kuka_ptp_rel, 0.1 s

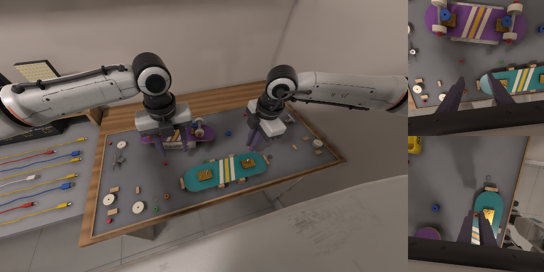R joints 79 64 -88 120 -98 86 -34, 389 -275 901, 1 0 -100, -100 0 -1, 14. L joints 87 14 -88 95 87 -92 82, 419 0 946, 0 0 -100, 0 -100 0, 58. Torso joints 387. Base. Camera 142 -21 1349, 59 -17 -79, -28 -96 0

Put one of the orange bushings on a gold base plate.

R: PTP_REL {A1 0.54, A2 0.04, A3 -0.59, A4 2.48, A5 0.02, A6 0.09, A7 2.47}
R: GRIP(7.5)
